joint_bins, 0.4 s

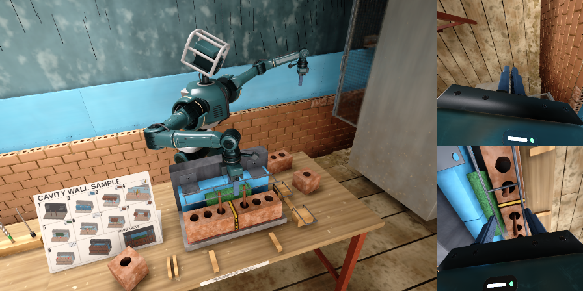R joints 126 77 -121 93 -83 94 -31, 420 -476 958, 0 0 -100, 70 -71 0, 60. L joints 127 70 -114 55 93 -106 3, 419 621 1045, -1 0 -100, -36 93 0, 5. Torso joints 326. Base. Camera 746 -1090 1555, -45 73 -51, 87 48 -7

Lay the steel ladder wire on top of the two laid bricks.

115 131 125 131 123 112 129 116 128 128 128 128 128 128 128 17 128 128 128 128
